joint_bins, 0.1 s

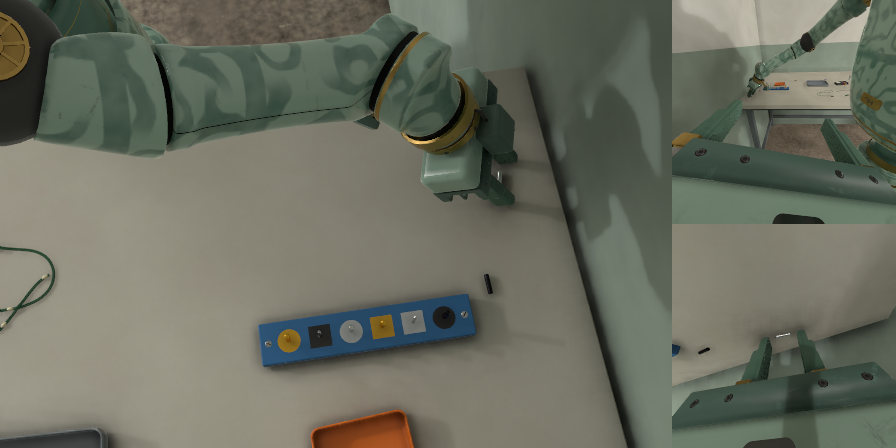R joints 39 54 -55 64 52 -44 -121, 548 -529 16, 52 -23 -82, 41 91 0, 36. L joints 10 32 -13 108 141 -90 117, 358 108 234, -7 -99 -8, -96 9 -26, 110. Torso joints 392. Camera 325 -744 658, 7 31 -95, 96 -27 -2

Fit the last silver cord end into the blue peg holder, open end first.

128 128 128 128 128 128 128 0 128 128 128 128 128 128 128 255 128
